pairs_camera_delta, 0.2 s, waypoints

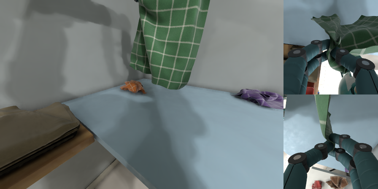R 157 -285 225, 2 92 40, 18 -39 90, 0, tips 0 -2 144, 12 5 148, -12 -2 145. L -5 -287 273, 2 93 37, 86 18 -48, 0, tips 0 5 145, 12 -4 146, -12 -6 147. Base. Head 10 22. Camera 173, 0 -93 -38

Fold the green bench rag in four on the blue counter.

R: position x=+2 y=-6 z=-3 rotation rx=+2.6 ry=+0.2 rz=-0.5 thumb thumb_x=+0 thumb_y=+24 thumb_z=-16 index index_x=+0 index_y=-26 index_z=-15 middle middle_x=+0 middle_y=-19 middle_z=-13 | L: position x=+1 y=-3 z=-2 rotation rx=+0.0 ry=+1.7 rz=-0.5 grip=+36 thumb thumb_x=+0 thumb_y=+25 thumb_z=+0 index index_x=+0 index_y=-24 index_z=+0 middle middle_x=+0 middle_y=-22 middle_z=-1 | base forward=+0 left=+0 turn_left=+0.0 | head pan=+0.3 tilt=+0.0
